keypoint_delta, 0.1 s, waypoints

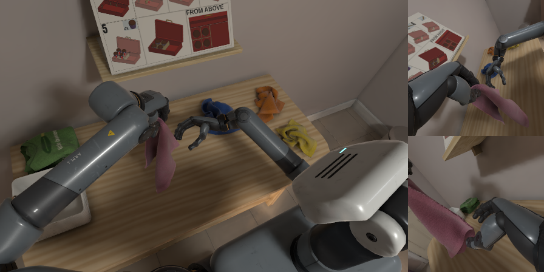R 10 792 543, -60 41 -68, -75 1 66, 50, tips 17 14 123, 27 80 125, 6 80 125, -16 80 121. L -69 600 466, 4 100 8, -47 9 -88, 0, tips 17 -44 121, 24 -58 124, 6 -56 124, -13 -52 121. Base. Camera 1757, 8 81 58, 100 -10 0

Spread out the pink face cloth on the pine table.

R486504493506502499510502489t500500500i500500500m500500500r500500500 L500500500500500500500500500t505471484i498519492m500511495r500499500 B500500500
